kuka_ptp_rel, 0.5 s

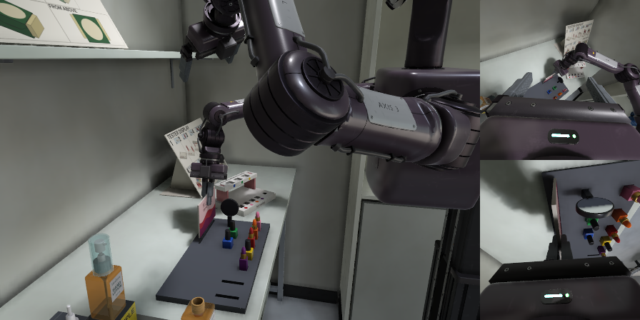R joints 88 32 -98 67 -69 17 38, 597 -144 120, 1 33 -94, -100 1 -1, 4. L joints 104 45 -50 102 -83 14 -55, 510 68 544, 43 -65 -62, -63 -71 31, 110. Torso joints 766. Base. Camera 265 804 559, 22 -93 -29, -97 -23 0

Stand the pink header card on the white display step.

R: PTP_REL {A1 7.44, A2 13.19, A3 1.02, A4 15.03, A5 -4.23, A6 -12.69, A7 7.50}
R: GRIP(0.0)
L: PTP_REL {A1 -0.12, A2 0.07, A3 -0.02, A4 0.02, A5 0.08, A6 -0.02, A7 -0.07}
